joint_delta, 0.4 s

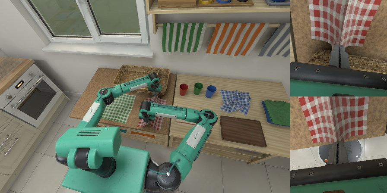R joints 80 30 -86 122 82 -94 92, 437 -62 94, 0 0 -100, 0 -100 0, 2. L joints 87 0 -90 56 87 -88 -124, 696 -68 94, 0 0 -100, 0 100 0, 2. Torso joints 542. Base. Camera 19 -242 1038, 55 22 -80, 23 -97 -11

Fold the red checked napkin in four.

R534531524522550483492501 L531474504478523480503501
